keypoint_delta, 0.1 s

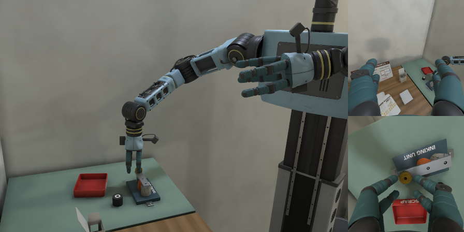R -133 537 1048, 0 100 0, 7 0 -100, 30, tips 18 -24 131, 19 23 131, -19 23 131, -19 -23 131. L 155 108 642, -96 22 14, 14 -3 99, 112, tips 19 66 131, 19 -66 131, -19 -66 131, -19 66 131. Camera 620, 1 30 95, 100 -4 0

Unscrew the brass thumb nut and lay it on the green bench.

R502500512529500488473500511t500500500i500500500m500501500r500500500 L500500500
